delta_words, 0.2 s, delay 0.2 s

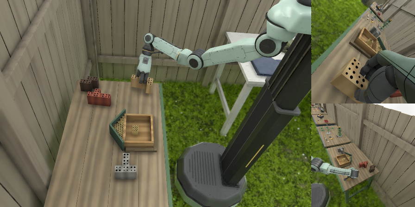R 27 1063 1189, -14 99 2, -12 1 -99, 29, tips 20 31 148, 30 79 150, 8 79 149, -13 49 71. Base. Camera 1174, 8 73 67, 99 -10 0

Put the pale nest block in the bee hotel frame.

R right 4 up 45 near 39 cw 8 close 15t503532489i498483495m500484494r500501497
